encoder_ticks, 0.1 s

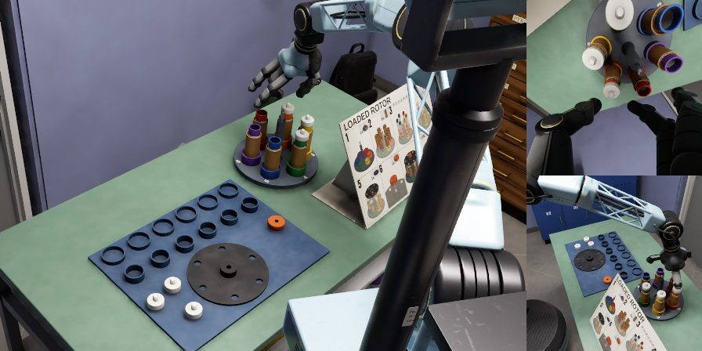R joints 16 62 28 61 -30 47 -81, 1008 -34 1069, 28 2 -96, -7 100 1, 44, tips 0 -34 175, 30 102 173, 0 33 178, -30 102 173. Torso joints 666. Camera -465 525 2007, 74 -26 -62, -25 -96 10
2230,2752,2371,2740,1701,2587,1129,44,0,-34,175,30,102,173,0,33,178,-30,102,173,666

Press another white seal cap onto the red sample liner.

2232,2687,2368,2851,1705,2555,1166,63,0,-44,176,30,121,160,0,43,178,-30,120,161,666
